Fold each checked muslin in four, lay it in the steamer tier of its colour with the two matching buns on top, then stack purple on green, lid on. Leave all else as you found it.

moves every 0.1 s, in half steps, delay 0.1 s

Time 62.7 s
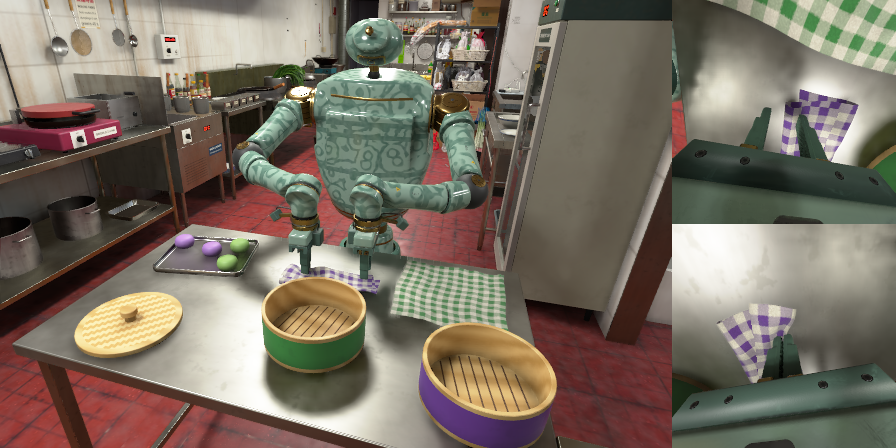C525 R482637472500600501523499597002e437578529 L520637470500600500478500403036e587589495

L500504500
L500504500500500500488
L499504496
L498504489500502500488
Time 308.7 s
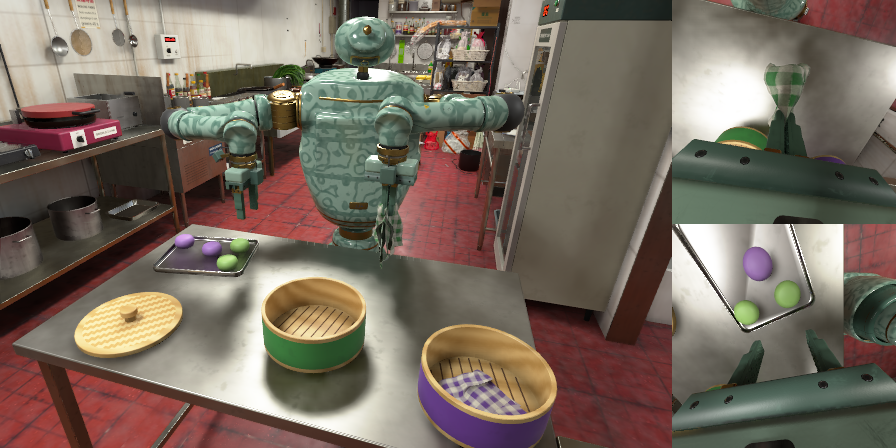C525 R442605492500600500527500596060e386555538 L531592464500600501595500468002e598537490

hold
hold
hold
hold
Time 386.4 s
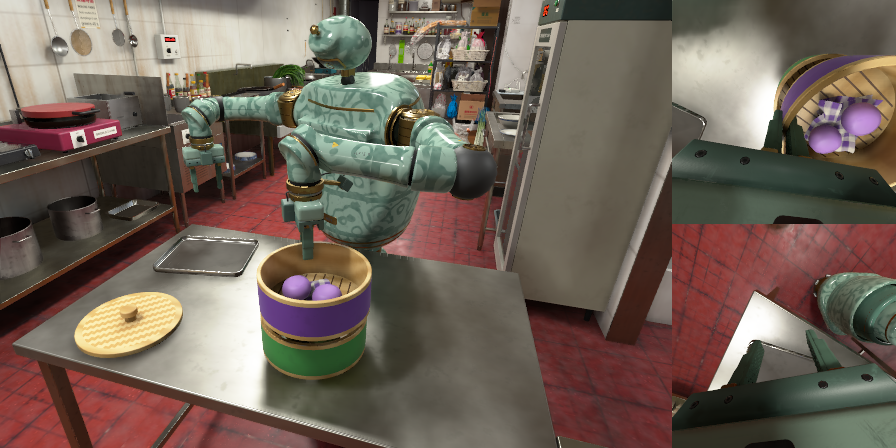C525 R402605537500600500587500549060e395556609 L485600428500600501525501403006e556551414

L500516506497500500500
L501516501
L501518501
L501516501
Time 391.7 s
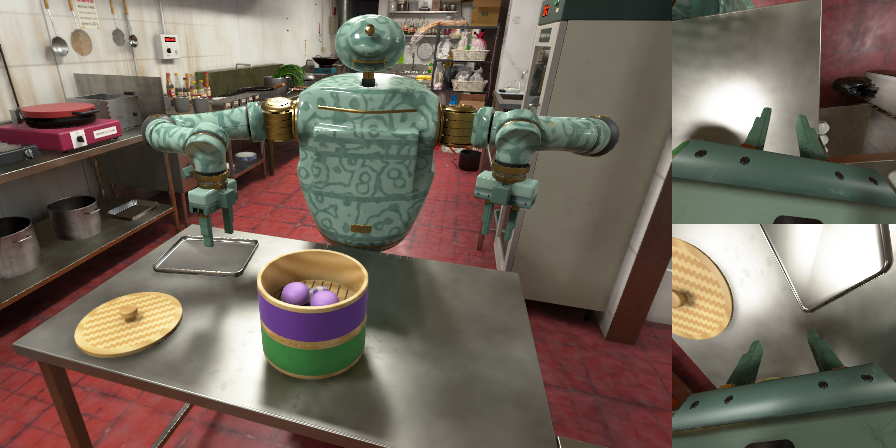C525 R430606451500600500537500593063e385556508 L586594441500600500581500442035e648548478

R420504430500506500500
R419502428499506501500
R419502428499506501500
R419504428499508501500
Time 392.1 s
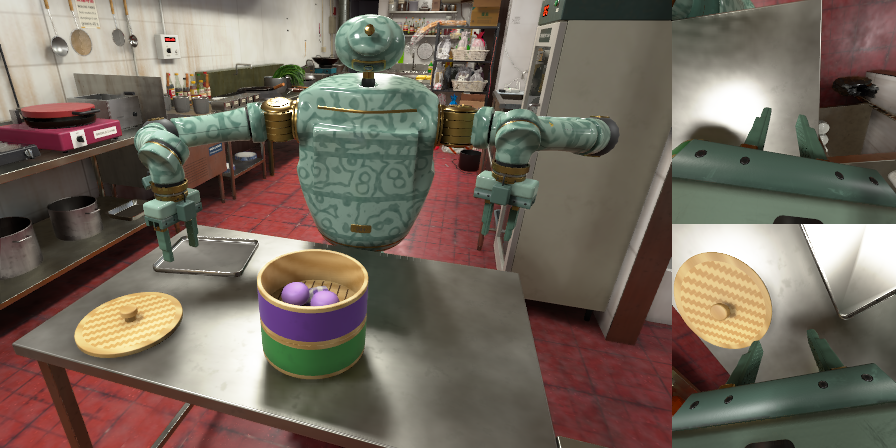C525 R413607435500600501541499591063e387558503 L586594441500600500581500442035e648548478

R419504428499508501500
R423504430497506503500
R436502442496504501500
R454500458496504501500
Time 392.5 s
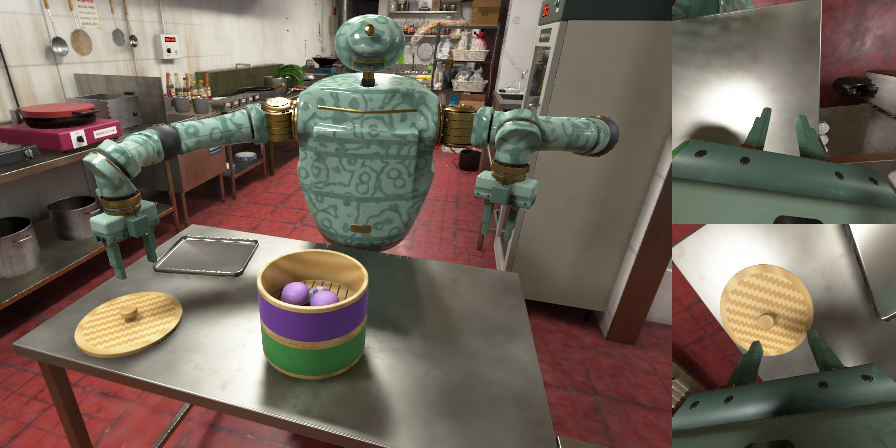C525 R397608421501600501545499589063e392560493 L586594441500600500581500442035e648548478

R476498479
R493498493
R499498499
hold
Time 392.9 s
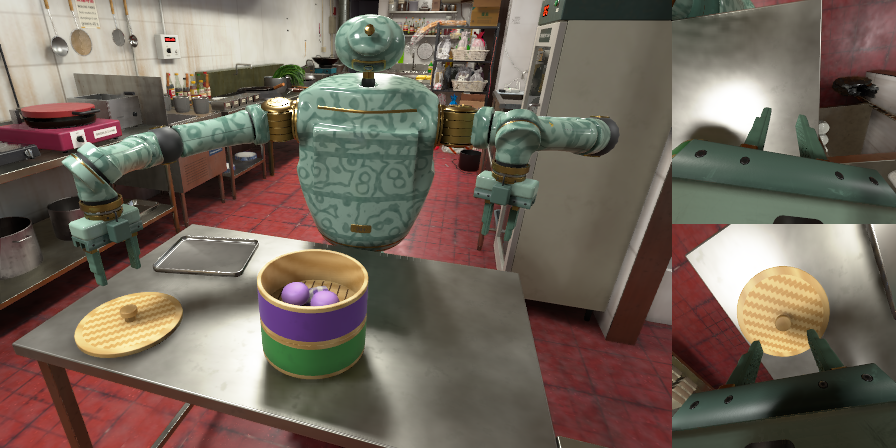C525 R394608418500600500546500589063e394560491 L586594441500600500581500442035e648548478

R500502500501500501500
R501520499
R503542497
R503562494
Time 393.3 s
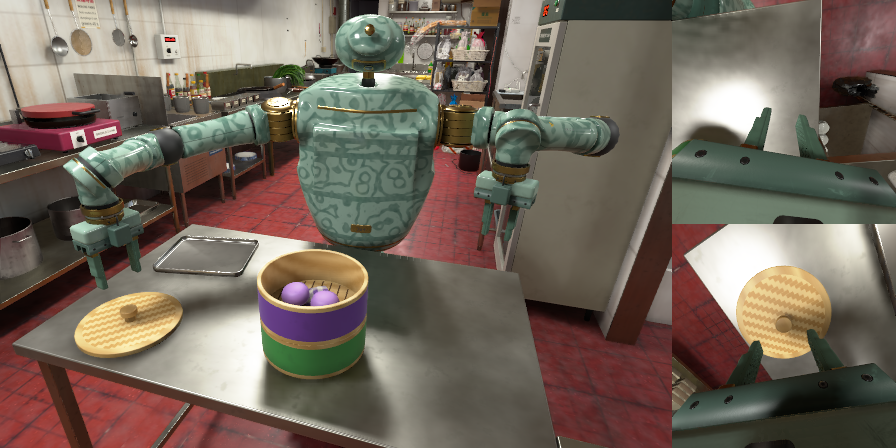C525 R394613417500600500546500589063e395562490 L587594441500600500581500442035e648548478

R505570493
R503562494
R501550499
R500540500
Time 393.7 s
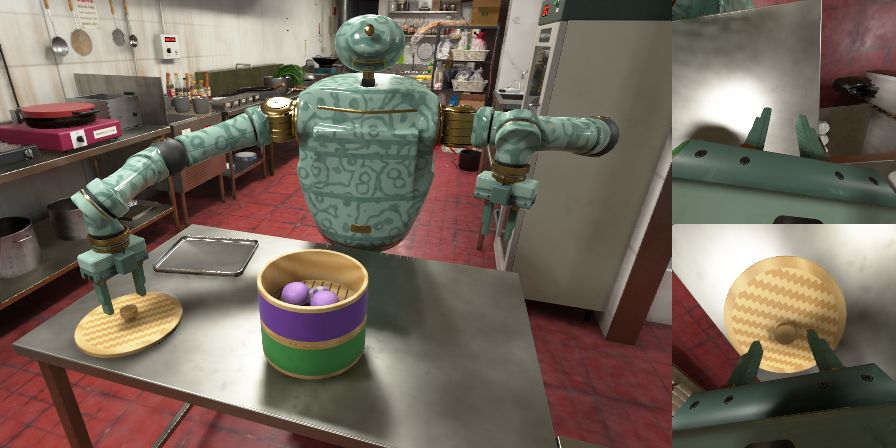C525 R395627416500600501546500589063e397568489 L586594441500600500581500442035e648548478

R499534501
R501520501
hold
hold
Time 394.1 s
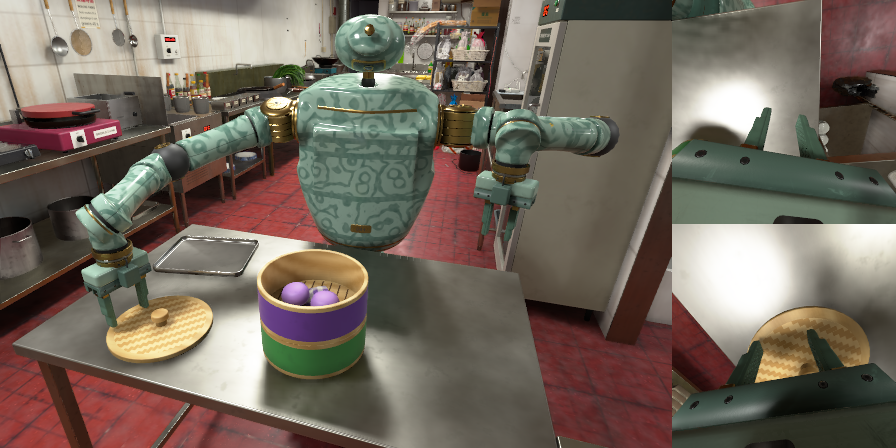C525 R395631416500600500546500589063e397570489 L586594441500600500581500442035e648548478

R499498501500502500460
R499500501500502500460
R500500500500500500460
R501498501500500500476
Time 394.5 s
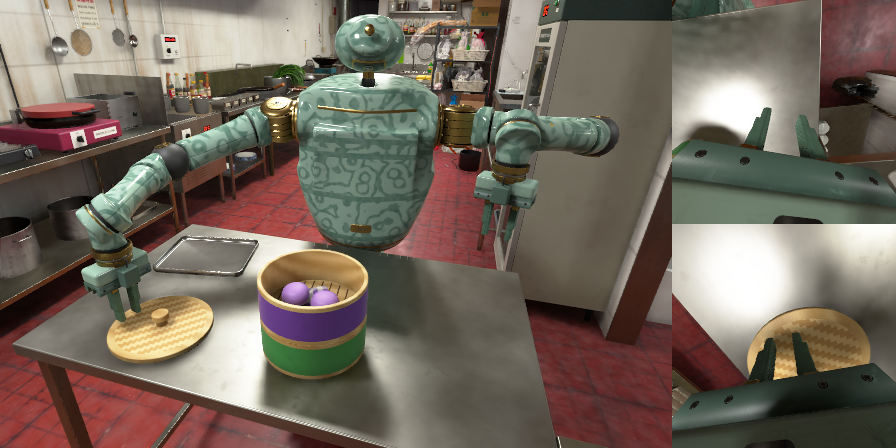C525 R395631416500600500547500588014e397570489 L586594441500600500581500442035e648548478

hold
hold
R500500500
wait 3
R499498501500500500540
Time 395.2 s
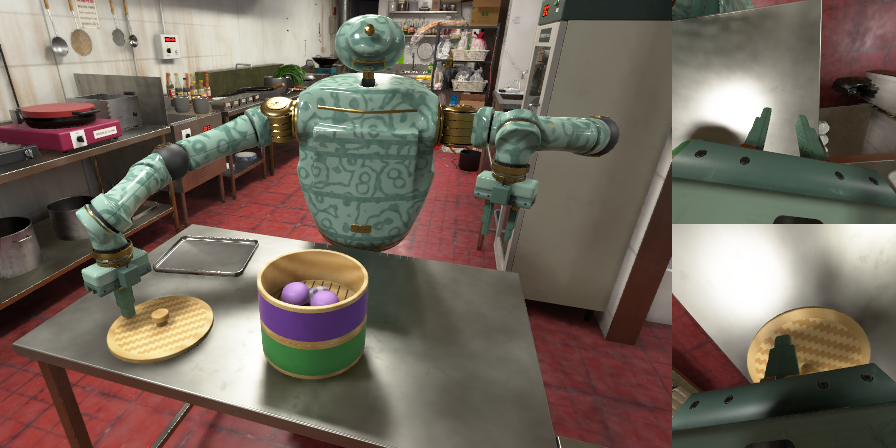C525 R395631416500600500547500588000e397570489 L586594441500600500581500442035e648548478

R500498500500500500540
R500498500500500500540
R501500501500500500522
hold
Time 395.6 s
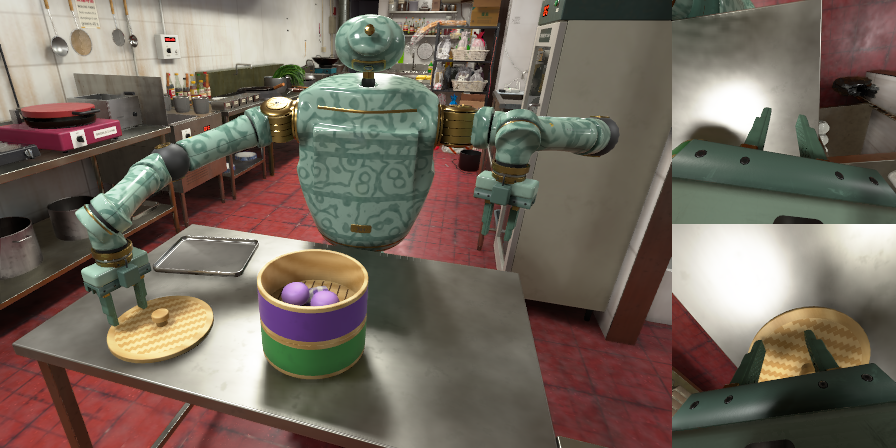C525 R395631416500600500547500588062e397570489 L586594441500600500581500442035e648548478

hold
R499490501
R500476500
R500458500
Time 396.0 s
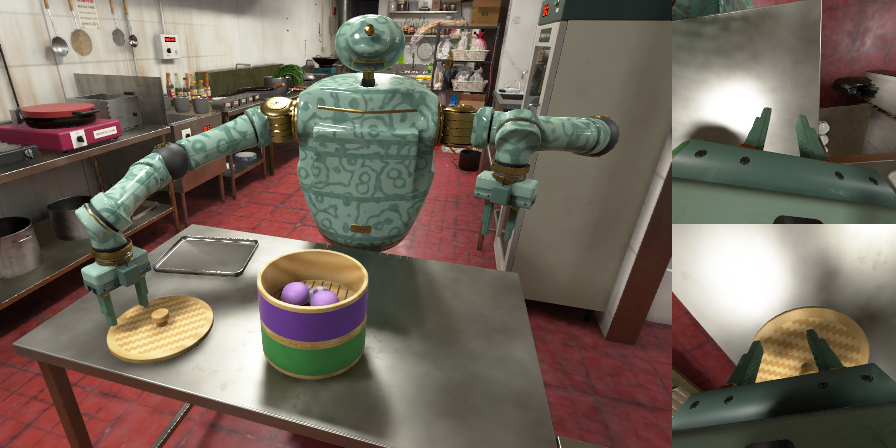C525 R395629416500600500547500588062e397569489 L586594441500600500581500442035e648548478

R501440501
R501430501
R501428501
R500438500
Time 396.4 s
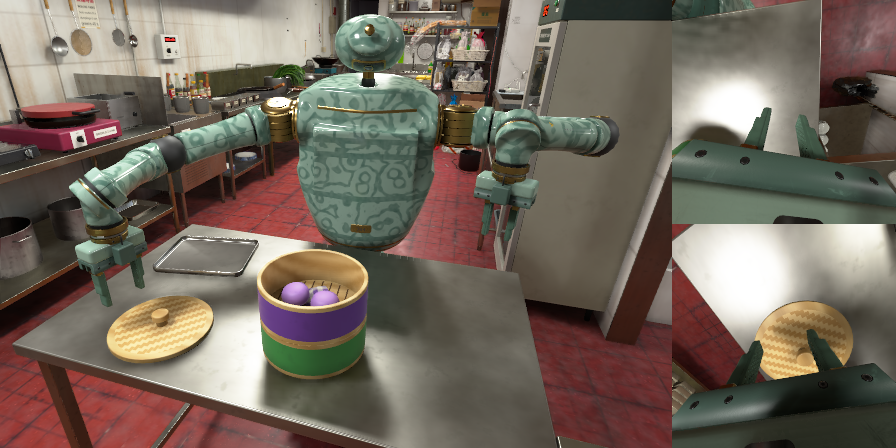C525 R395617416500600500547500588062e396565489 L586594441500600500581500442035e648548478

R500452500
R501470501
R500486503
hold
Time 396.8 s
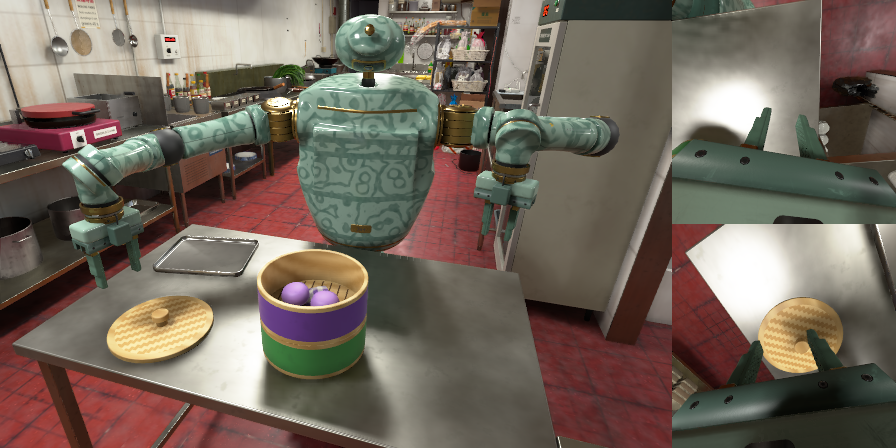C525 R395608416500600500547500588062e395560489 L586594441500600500581500442035e648548478

hold
R521506497
R546512494
R571522489
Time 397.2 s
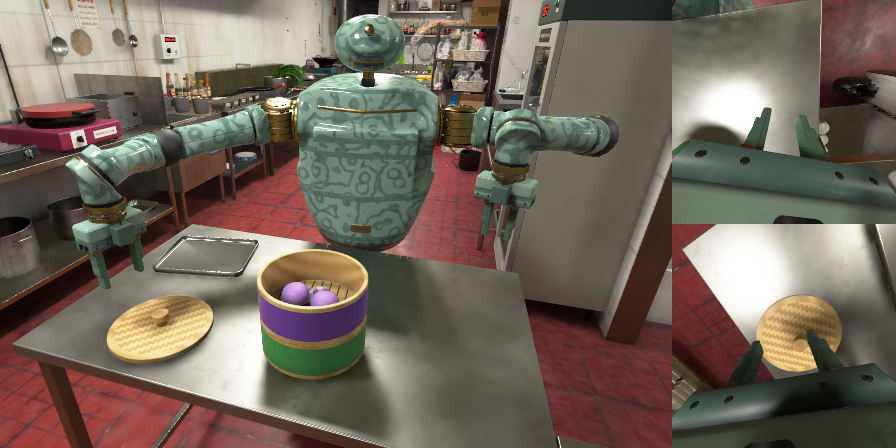C525 R399610416500600500547500588062e396561488 L586594441500600500581500442035e648548478

R583534487
R566554492e513520488
R533568497
R511564501
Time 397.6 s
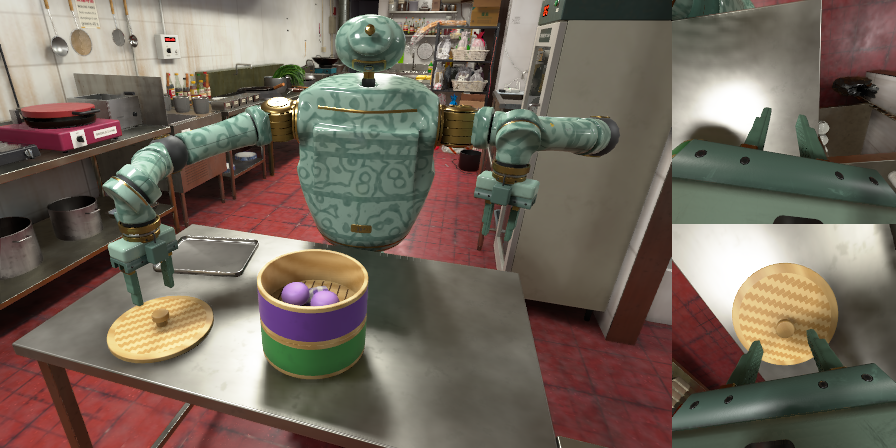C525 R412618414499600500547500588062e398564485 L587594441500600500581500442035e648548478

R501550501
R500540500
R500534500
R500520500
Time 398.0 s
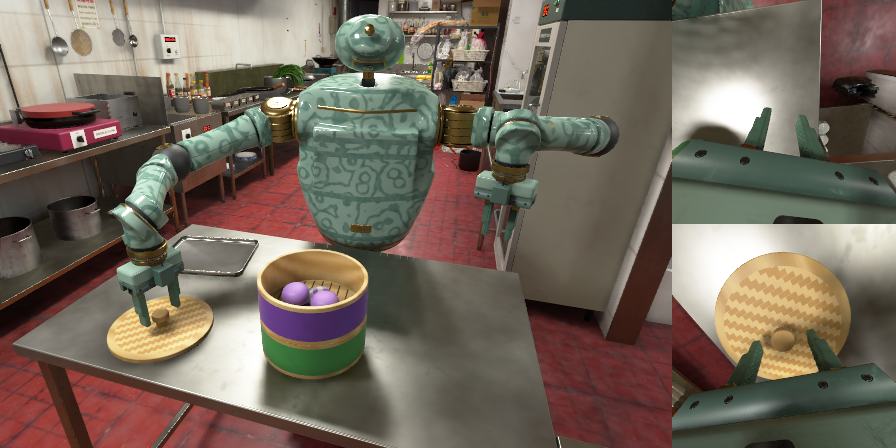C525 R413630414500600500547500588062e400570485 L586594441500600500581500442035e648548478

hold
hold
R499498501500500500460
R499498501500500500460
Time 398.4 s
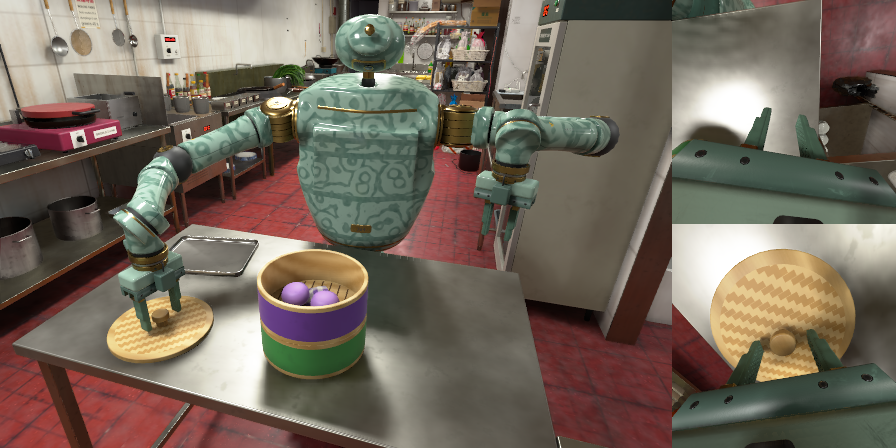C525 R413631414500600500547500588060e400570485 L586594441500600500581500442035e648548478

R499498501500500500460
R500498500499500501468
hold
hold
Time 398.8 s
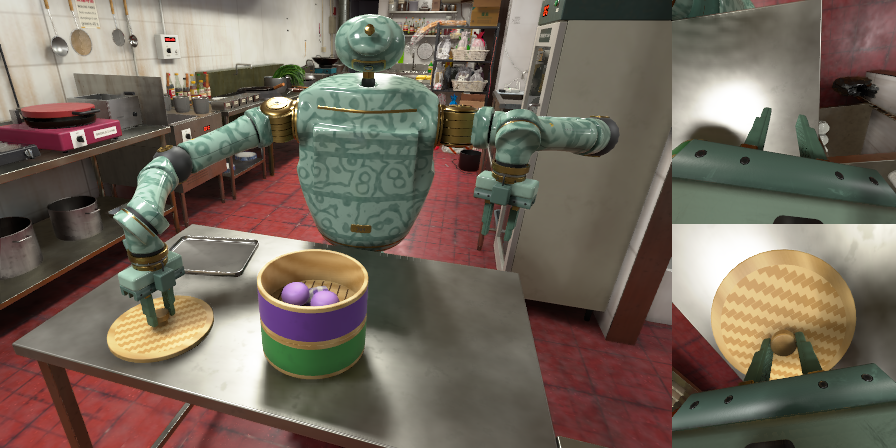C525 R413631414499600500547500588032e400570485 L586594441500600500581500442035e648548478

R503478500
R510454496
R526430490
R540418485
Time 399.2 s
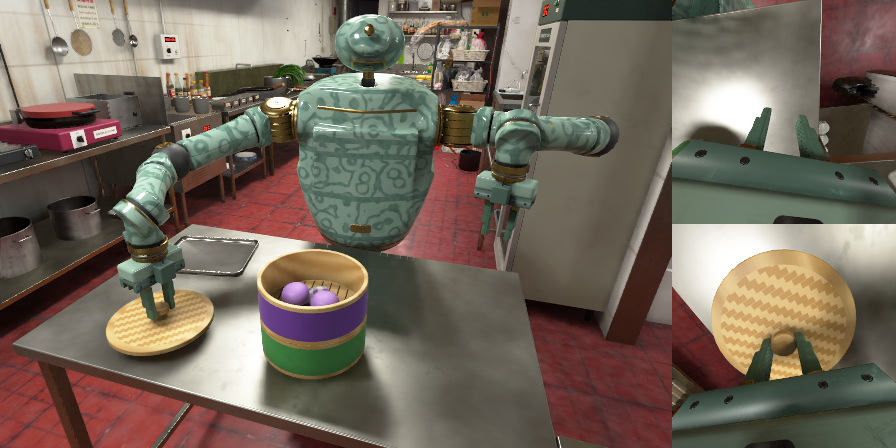C525 R415623413499600500547501588032e400567484 L586594441500600500581500442035e648548478

R546414480501500499500
R546414480
R546414480
R549414480
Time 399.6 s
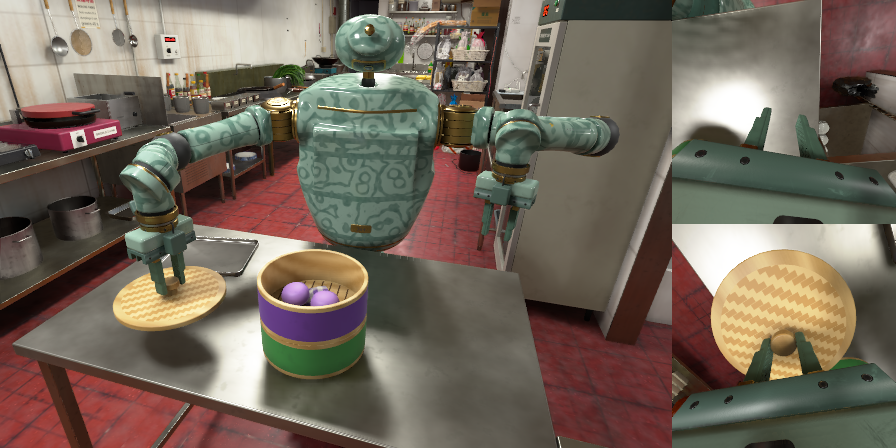C525 R425604408500600500547500588032e404558477 L586594441500600500581500442035e648548478

R553416479
R556424476
R567440472
R580456466499498499500
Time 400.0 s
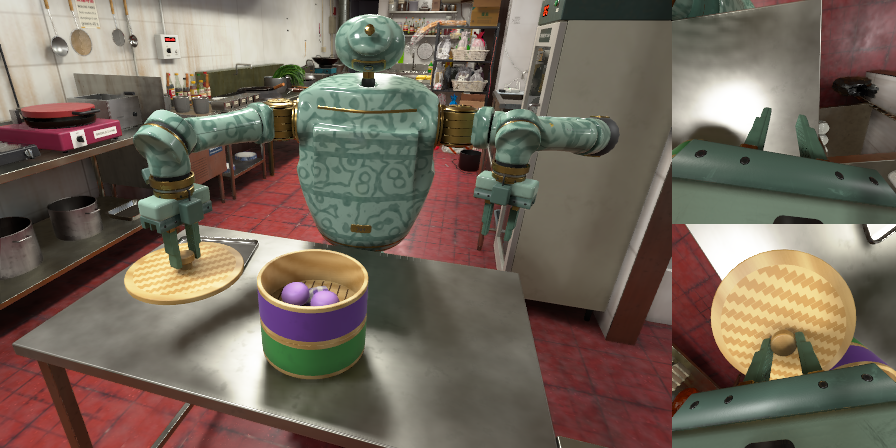C525 R438589403500600500547500588032e413549469 L586594441500600500581500442035e648548478

R585474463
R587490462
R588496460
R588498460
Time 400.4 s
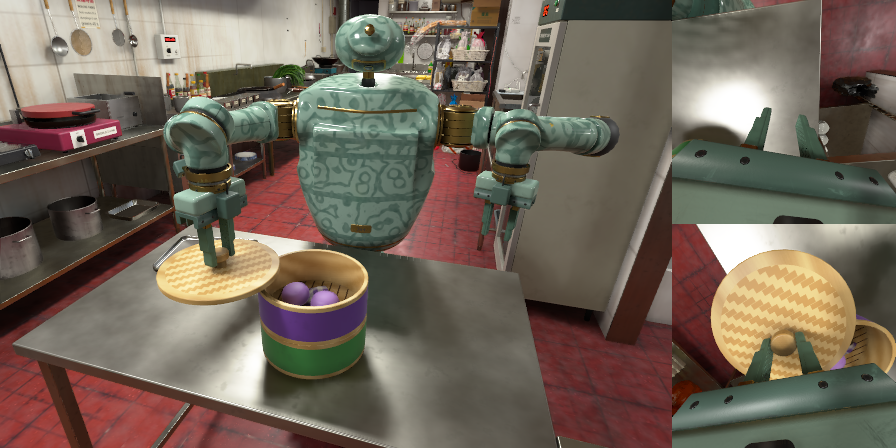C525 R457586394500600500547500589032e429545460 L586594441500600500581500442035e648548478

R590496462
R588494463
R571490468
R551490476
